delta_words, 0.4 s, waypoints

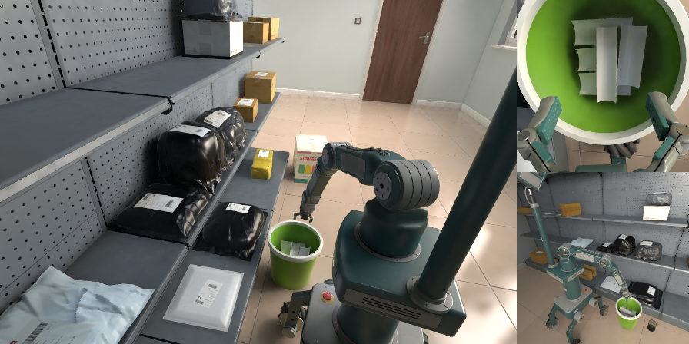R 261 943 1162, -5 95 30, 98 11 -18, 70. Base. Camera 1356, 2 49 87, 100 -3 0

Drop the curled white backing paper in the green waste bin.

R right 1 up 18 near 5 tipnear 2 close 1 B499501500
